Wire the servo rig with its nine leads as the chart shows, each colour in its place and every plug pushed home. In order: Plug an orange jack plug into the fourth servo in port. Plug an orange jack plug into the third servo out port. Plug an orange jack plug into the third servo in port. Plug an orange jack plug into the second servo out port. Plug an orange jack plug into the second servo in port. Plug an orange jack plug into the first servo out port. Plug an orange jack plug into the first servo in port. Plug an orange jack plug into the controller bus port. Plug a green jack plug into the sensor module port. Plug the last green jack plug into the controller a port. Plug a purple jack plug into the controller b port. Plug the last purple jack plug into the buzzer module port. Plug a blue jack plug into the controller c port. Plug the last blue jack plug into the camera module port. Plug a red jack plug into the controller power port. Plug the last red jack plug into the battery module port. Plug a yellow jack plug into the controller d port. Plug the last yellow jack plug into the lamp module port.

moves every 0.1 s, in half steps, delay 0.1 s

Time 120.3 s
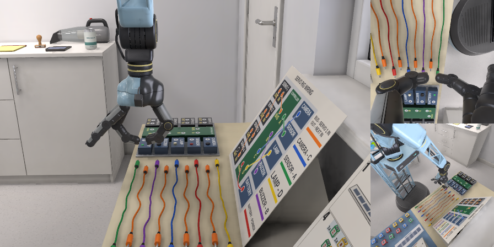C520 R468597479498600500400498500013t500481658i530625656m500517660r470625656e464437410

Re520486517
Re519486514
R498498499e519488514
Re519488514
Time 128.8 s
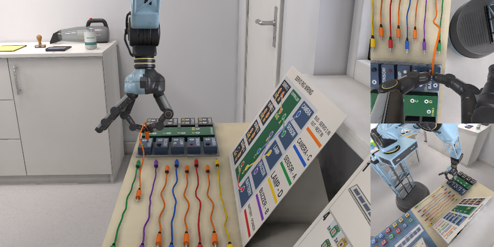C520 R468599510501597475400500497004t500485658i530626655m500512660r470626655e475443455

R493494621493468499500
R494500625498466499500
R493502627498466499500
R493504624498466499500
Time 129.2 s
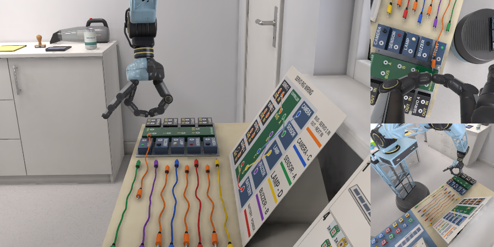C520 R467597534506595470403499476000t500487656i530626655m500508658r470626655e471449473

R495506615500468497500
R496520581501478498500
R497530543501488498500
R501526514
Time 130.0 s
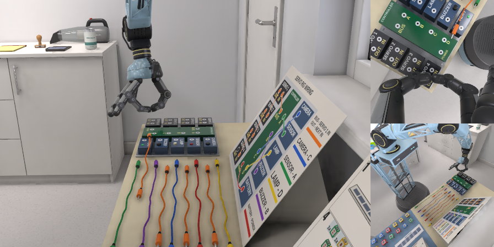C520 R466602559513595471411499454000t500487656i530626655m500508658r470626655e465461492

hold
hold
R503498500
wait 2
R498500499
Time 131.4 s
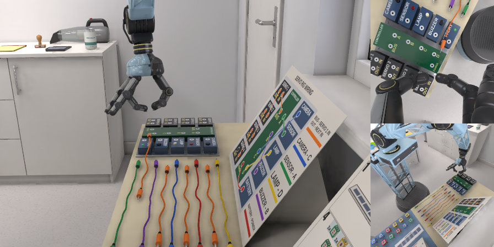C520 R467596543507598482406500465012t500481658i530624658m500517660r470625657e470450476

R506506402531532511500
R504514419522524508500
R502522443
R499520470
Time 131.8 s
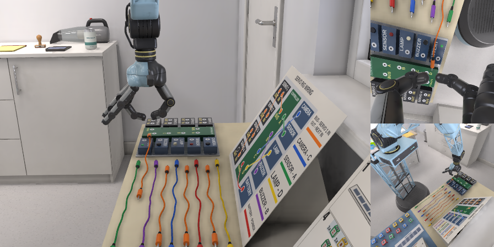C520 R467598525499600500401499485013t500481658i530624658m500517660r470625657e471437457

R499512489500500500500
hold
hold
R500498500
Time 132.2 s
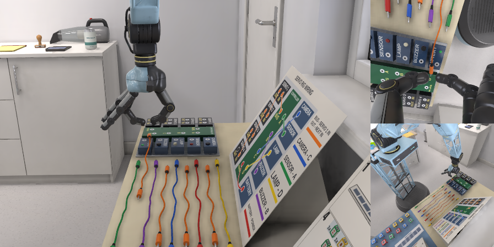C520 R467600522499600500401499485013t500481658i530624658m500517660r470625657e472437455

R500508500
R501526498500502500500
R500540500
R500546500
R501540498
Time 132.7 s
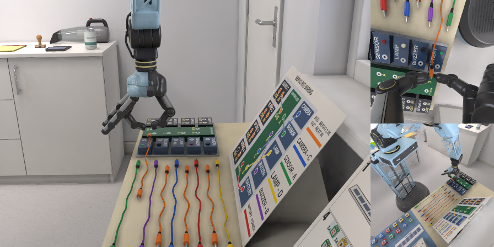C520 R467604522498600500401498486013t500481658i530624658m500517660r470625657e473441457

R500528500499500502500
R500514500
hold
hold
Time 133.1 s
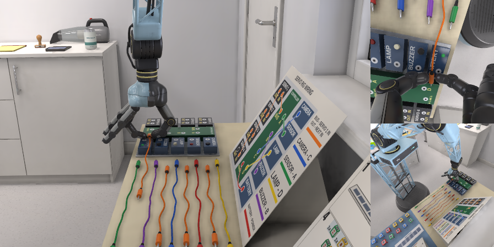C520 R467611523498600500401497486013t500481658i530624658m500517660r470625657e475446459

R500502500
hold
Rt500504500m500496500
Rt500505500m500495500
Rm500495500
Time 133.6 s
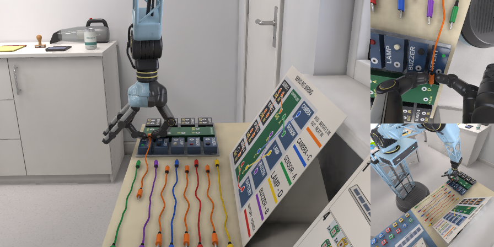C520 R467611522498600500401498486012t500481657i530624658m500517660r470625657e475446459

Rt500499500m500499500
Rt500505497i500499501m500489494r500497503
Rt500512492i500496504m500479486r500493506
Rt500518488i500492507m500473480r500493506
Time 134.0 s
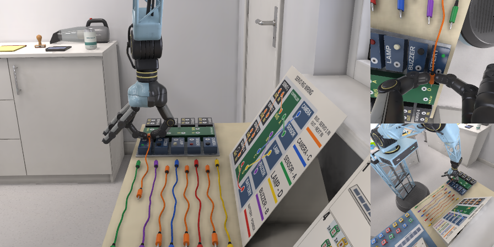C520 R467611522498600500401498486007t500484658i530624658m500514660r470624657e475446459

Rt500517489i500491507m500475482r500492506
R500488500t500517490i500492506m500474483r500492506
R500470500i500492506r500492506
R500454500i500492505r500492505
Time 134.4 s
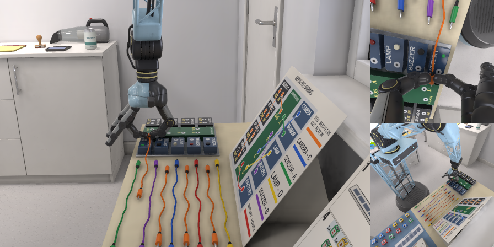C520 R467610522498600500401498486003t500486656i530614666m500512658r470615665e475445459

R499446502500502500500i500492505r500492505
R499452513490504499500i500496502r500492505
R501466530477506499500i500495503r500492505
R499482547464506498500i500495503r500493504
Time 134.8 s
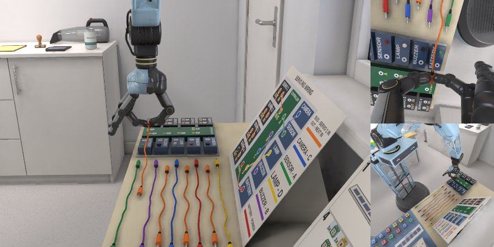C520 R468600523498600498401498488003t500486657i530605671m500512659r470606671e472438457

R498494551459508499500
R497498553457508497500
R498500554454508497500
R498504554454508497500i500499500r500498501
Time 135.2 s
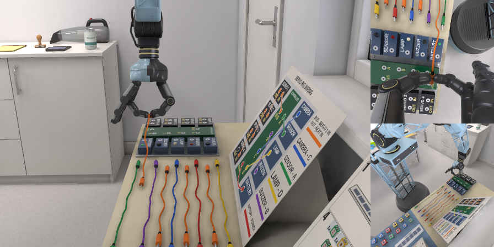C520 R468597532498596471400496493003t500486657i530601674m500512659r470599675e468445475

R497510553456508499500
R497520540466506500500
R499536523480502499500i500497501
R500536506491500498500
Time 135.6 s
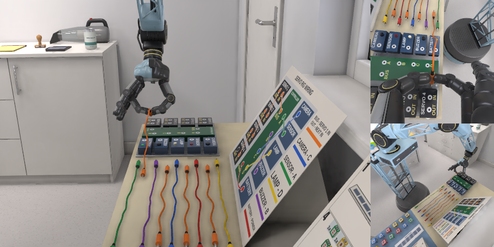C520 R467599542495584445400495500003t500486657i530600674m500512659r470598675e462462497

R500520500i500496502r500499500
hold
hold
Ri500508495r500508496
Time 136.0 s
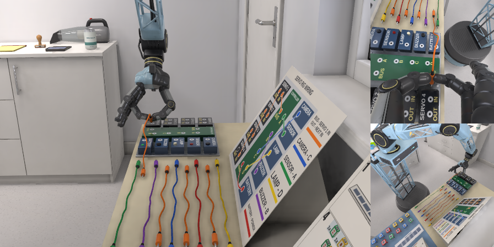C520 R467604542496581442400495501003t500486657i530596676m500512659r470597676e460467500

Ri500518490r500517490
Ri500517490r500517489
Ri500517489r500517488
Ri500515488r500515488
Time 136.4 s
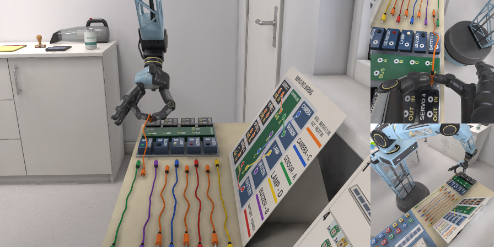C520 R467604542496581442400496500003t500486657i530610668m500512659r470610668e460467500

Ri500513489r500510492
Ri500508493r500507494
Rr500504497
hold
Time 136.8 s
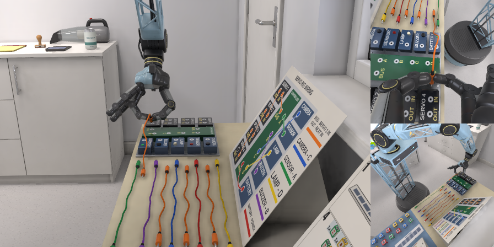C520 R467604542496582442400496500003t500486657i530625656m500512659r470624657e460467500

hold
R499514504504500501500
R499528510507500501500
R499526513508500499500
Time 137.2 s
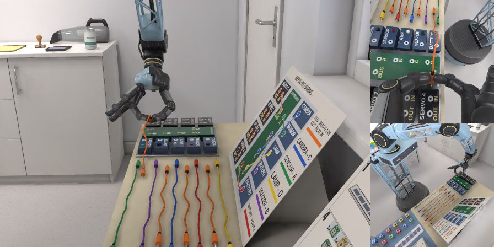C520 R467606543496583444400495500003t500486657i530627655m500512659r470626655e461468500

R500516516511500499500
R500500516520500499500
R500490518528502498500
R499484526534502498500
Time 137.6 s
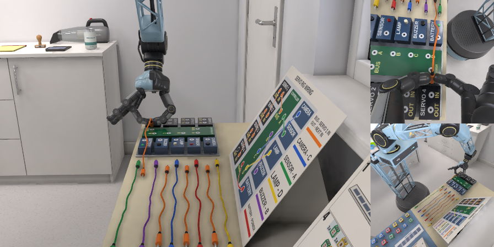C520 R468608546496588452400496500003t500486657i530627655m500512660r470626655e462468498

R498484533537502497500
R499490531535500499500
R499492526530500499500
R500480516
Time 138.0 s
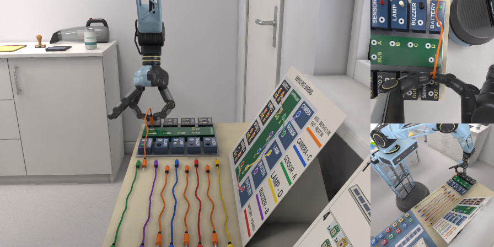C520 R467606552498597474400498501004t500485657i530627655m500513660r470626655e465459490

R498466506503498500500
R498460506490482499500
R496464510483464498500
R494480522486448498500
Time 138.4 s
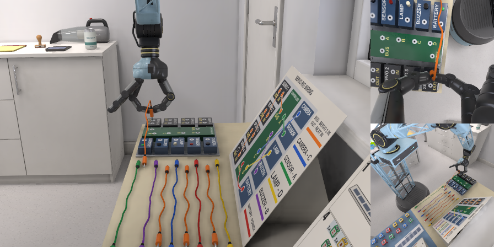C520 R467600554501597474400499492004t500485657i530627655m500513660r470626655e465454488

R493496526493440499500
R494512519497452497500
R496520510498472499500
R499516504500488500500
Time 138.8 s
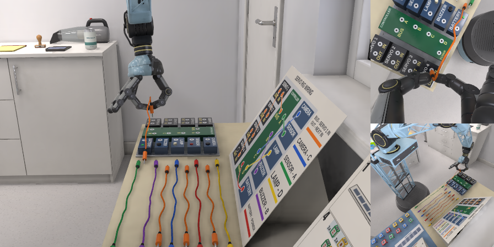C520 R466600558512595472410499457004t500486657i530627655m500513660r470626655e461454494

hold
hold
hold
R500504500502500501500
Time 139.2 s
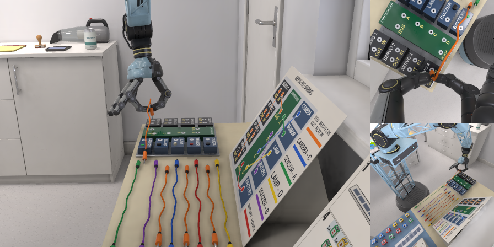C520 R466601558512595472411498455004t500485657i530627655m500513660r470626655e461456495

R500508497505500504500
R501510496508500507500
R503510497508500507500
R501512498506500505500
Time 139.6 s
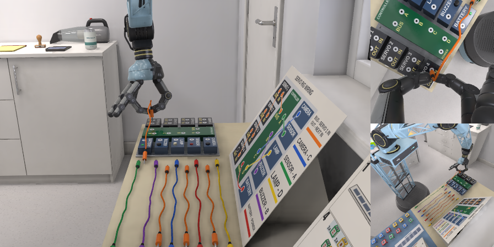C520 R466603558510597476411497454004t500485657i530627655m500513660r470626655e463456493

R498514499506500505500
R500516497
R500516497
R500518500
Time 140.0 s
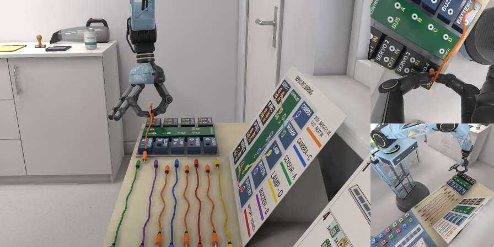C520 R466606558507597479411496454004t500486657i530627655m500513660r470626655e465458490

R500520500
R501520498
R500522497
R498518499
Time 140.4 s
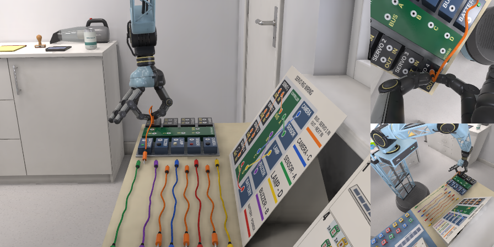C520 R466608558507597479411496454004t500486657i530627655m500513660r470626655e465460491

hold
R498514499499500502500
hold
hold
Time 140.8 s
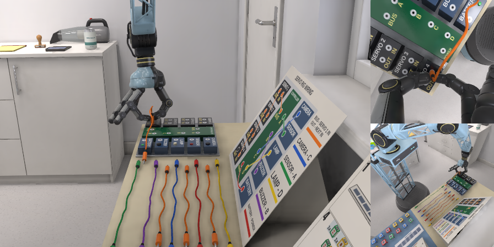C520 R466609558507597478411496454004t500486657i530627655m500513660r470626655e465461491

R500510497t500513492m500479486
R500506497t500504497m500492496
R500504497t500499500m500499500
R500500497m500501500
R501496498t500499500
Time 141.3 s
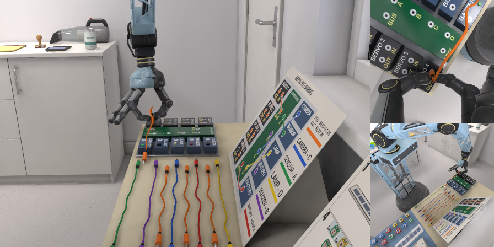C520 R466609558506597478411496454004t500485657i530627655m500512660r470626655e465461491

R501490498t500499500m500502500
R500472500t500497500m500504500
R500450500t500496500m500504500
R500422500
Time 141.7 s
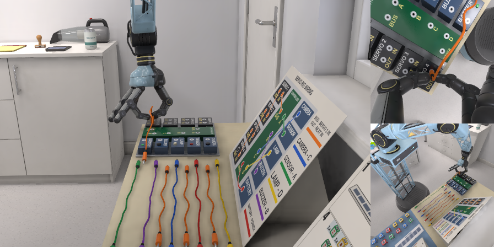C520 R466606558506597478411496454008t500483657i530627655m500514660r470626655e465459491

R499406492502504501500t500499500i500499501r500499501
R500416457503510505500
R501444416505518510500t500500501
R504480386507524514500i500499501r500499501
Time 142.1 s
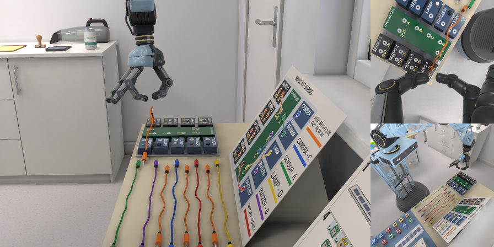C520 R466589555505598480410496457013t500481657i530626656m500517660r470626656e465445483

R501506374510528516500
R501518368511530515500
R501520368511530515500
R501522368512530513500
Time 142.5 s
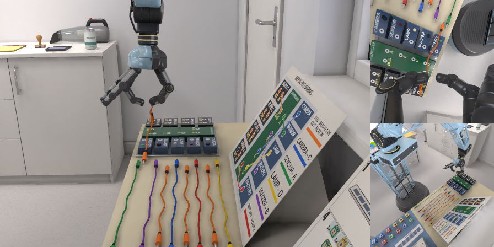C520 R466589526492599488403489476014t500480658i530625657m500518660r470625657e472436453

R501528374512528513500
R501548398509522511500
R501570426506514508500
R500572457
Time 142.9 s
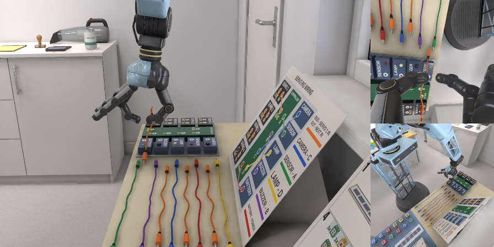C520 R466595505484599497402483492014t500480658i530625657m500518660r470625657e475436436

R500556479
R499530492
hold
hold
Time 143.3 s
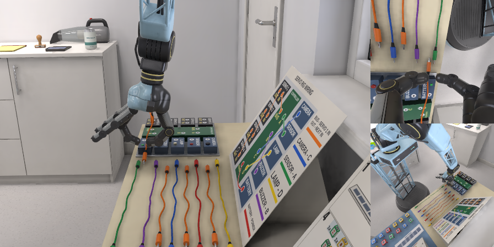C520 R466607499481598499402481494014t500480658i530625657m500518660r470625657e479445434

hold
R503522497500502500500
R505542497
R504544498500502500500
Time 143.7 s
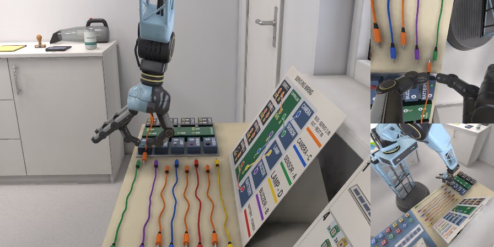C520 R466608499482598499402482495014t500480658i530625657m500518660r470625657e479445435

R501532498
R498516499
hold
hold
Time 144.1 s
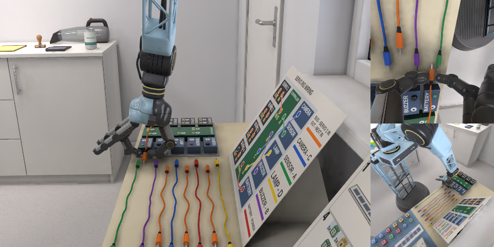C520 R466615499481598499402481496014t500480658i530625657m500518660r470625657e481451437

hold
Rt500502500m500498500
Rt500505500m500495500
Rm500495500
Rt500505500m500495500
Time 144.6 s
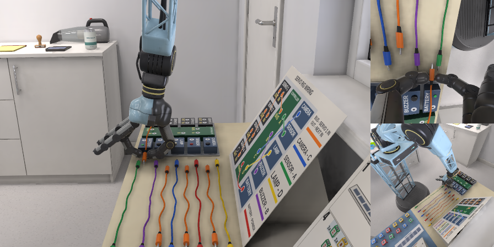C520 R466615499482598499402482496011t500482658i530625657m500516660r470625657e481451437

Rt500502498i500499501m500495497
Rt500508494i500496503m500483490r500496503
Rt500515489i500493506m500474481r500493506
Rt500517489i500492507m500472480r500492506
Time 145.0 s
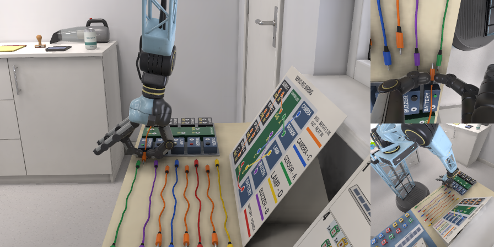C520 R466615499482598499402482496004t500485657i530622659m500513660r470622659e481451437

R500498500t500518489i500492506m500472480r500492506
R499482502503500500500i500492506r500492506
R500464503506502500500i500492506r500492505
R502452507510502501500i500492505r500492505
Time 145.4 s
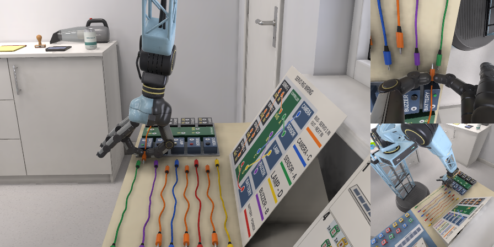C520 R466614499482598500402482495003t500485657i530614666m500512660r470614665e481450436

R505452515513504501500i500492505r500492505
R509462532517504502500i500496502r500492505
R513476549520506501500i500495503r500492505
R520490560521508503500i500495503r500492504
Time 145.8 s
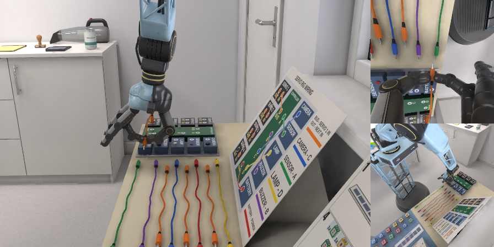C520 R467604503482598509402482496003t500486657i530605672m500512660r470605671e479444429

R521500564523508501500
R523504565524506500500
R522502567524506500500r500497501
R522502567524508500500
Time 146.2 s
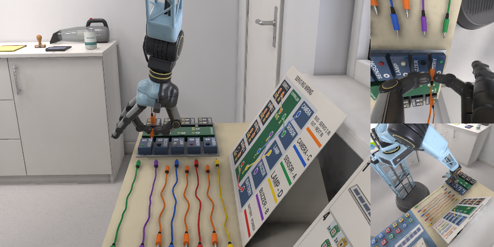C520 R472603516482595525402482498003t500486657i530601674m500512660r470597675e481450424

R523504565524508500500
R520504557521506500500
R516504546517504499500
R509500526511504499500
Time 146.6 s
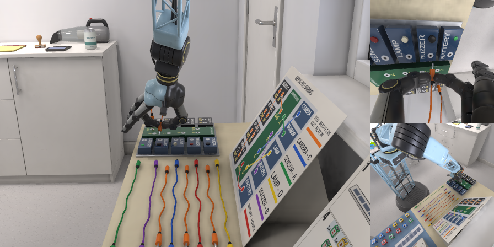C520 R476604530483590540402481500003t500486657i530600674m500512660r470595676e484459422

R502500510
hold
hold
Ri500509494r500509496
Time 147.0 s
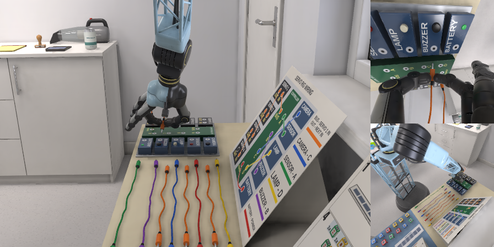C520 R478604533484588545402482501003t500486657i530600674m500512660r470595676e484461422

Ri500516490r500518490
Ri500517489r500518490
Ri500515489r500517489
Ri500509493r500516488
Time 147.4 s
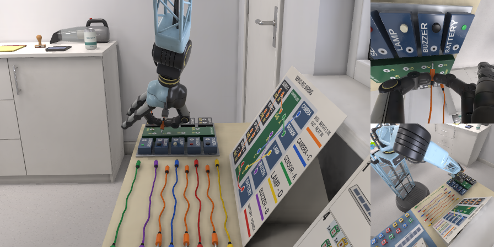C520 R478604533484588545402482501003t500486657i530614666m500512660r470609669e484461422

Ri500506494r500513490
Ri500506494
Ri500506494
hold
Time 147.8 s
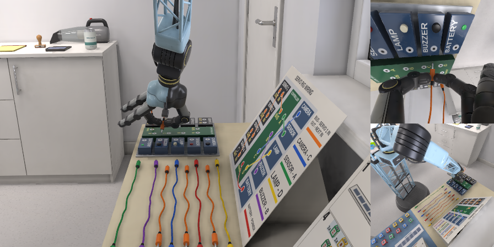C520 R478604533484588545402482501003t500486657i530622660m500512660r470625657e484461422

hold
R500506497492498501500
R500514494483496501500
R501518496477494502500
R501516493476496500500
